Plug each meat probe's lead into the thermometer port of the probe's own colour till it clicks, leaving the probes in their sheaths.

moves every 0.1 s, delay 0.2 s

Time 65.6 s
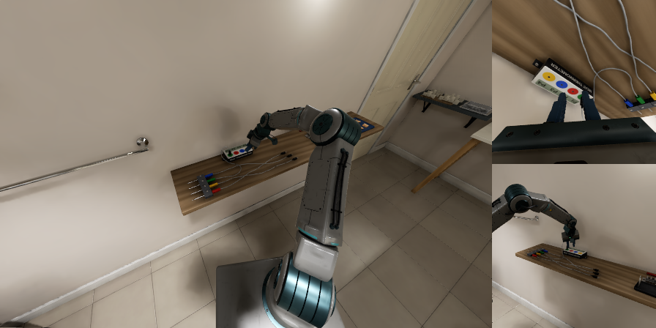C545 R506648432461589524476515404028e558561343

R544504510500487471500
R543507511500488471500
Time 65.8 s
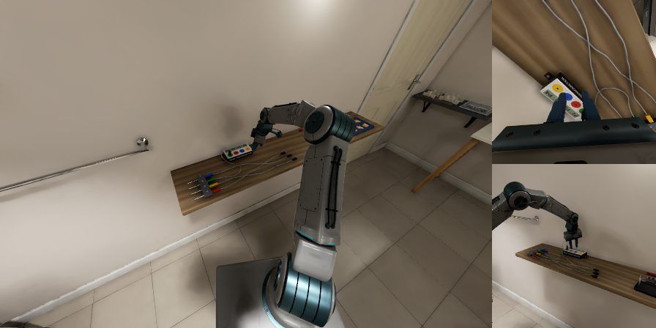C545 R516647433478595522488519403028e554559342

R541508511500488472500
R539511511500487472500
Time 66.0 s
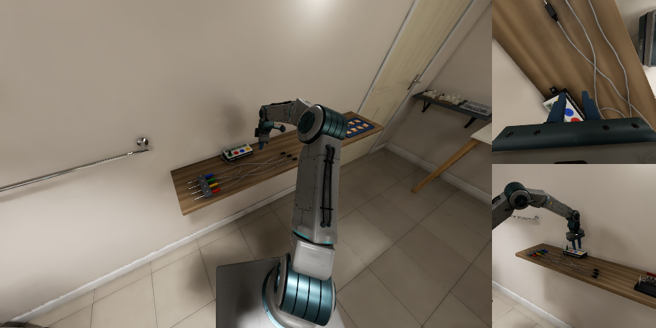C545 R525647435495598520502520402028e549559343

R538513512500487471500
R534516512501487471500
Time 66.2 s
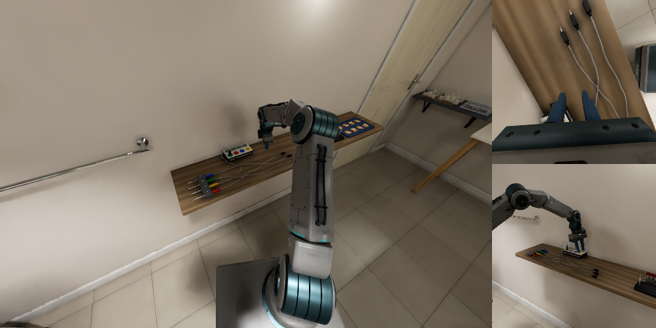C545 R534649437513597520514518403028e545560345

R530518512501487472500e480515511
R527520511500489475500
